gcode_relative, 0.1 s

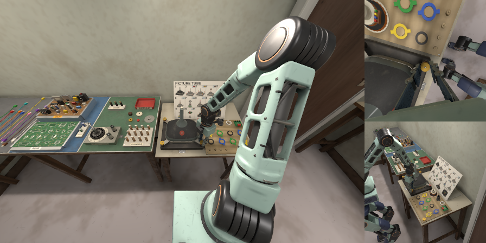R 417 6 79, 0 1 -100, -84 -55 0, 27. Base. Camera -2 135 753, 66 0 -75, 0 -100 0

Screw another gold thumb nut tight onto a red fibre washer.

G91 G1 X0.0 Y0.0 Z0.0 A-0.4 B0.0 C-11.4 S23.0
